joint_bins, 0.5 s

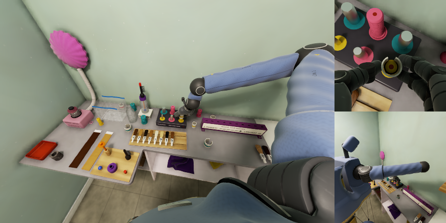R joints 103 60 -121 132 -62 -37 -112, 669 -337 131, 50 -5 -86, -6 -100 2, 25, tips 0 -24 176, 15 23 178, -15 23 177. Torso joints 818. Head -19 44. Camera 133 -35 757, 68 -23 -70, -33 -95 0

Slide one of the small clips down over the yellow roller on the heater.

117 128 127 123 138 120 120 16 128 128 128 128 128 128 128 128 128 128 128 128
